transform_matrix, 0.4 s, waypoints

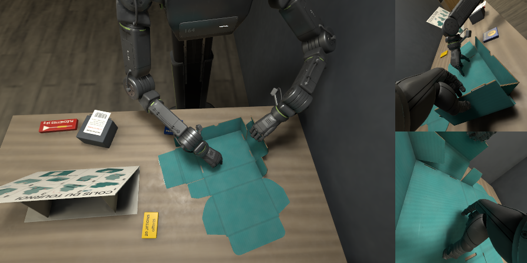R 456 -34 12, 1 1 -100, 56 83 1, 55, tips 14 -8 103, 13 83 106, 5 36 62, -9 34 55, -18 33 50. L 417 149 140, -2 7 -100, -31 95 7, 19, tips 12 -20 105, 17 -53 104, 3 -51 105, -10 -52 102, -23 -59 93. Base. Camera 675 -186 829, -41 13 -90, 23 97 4
right matrix: -0.828 0.561 0.015 0.456 0.561 0.828 0.007 -0.034 -0.008 0.014 -1.000 0.012; gripper: 0.055; thumb: 0.014 -0.008 0.103; index: 0.013 0.083 0.106; middle: 0.005 0.036 0.062; ring: -0.009 0.034 0.055; little: -0.018 0.033 0.050
left matrix: -0.949 -0.314 -0.022 0.417 -0.315 0.947 0.068 0.149 0.000 0.071 -0.997 0.140; gripper: 0.019; thumb: 0.012 -0.020 0.105; index: 0.017 -0.053 0.104; middle: 0.003 -0.051 0.105; ring: -0.010 -0.052 0.102; little: -0.023 -0.059 0.093
base: 0.000 0.000 0.000

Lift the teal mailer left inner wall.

right matrix: -0.828 0.560 0.006 0.454 0.560 0.828 -0.006 -0.035 -0.008 -0.001 -1.000 0.000; gripper: 0.041; thumb: 0.016 -0.003 0.104; index: 0.016 0.071 0.108; middle: 0.005 0.037 0.061
left matrix: -0.949 -0.315 0.008 0.415 -0.315 0.949 -0.024 0.181 0.000 -0.026 -1.000 0.153; gripper: 0.035; thumb: 0.013 -0.012 0.105; index: 0.017 -0.064 0.106; middle: 0.003 -0.064 0.105; ring: -0.010 -0.065 0.102; little: -0.023 -0.067 0.092
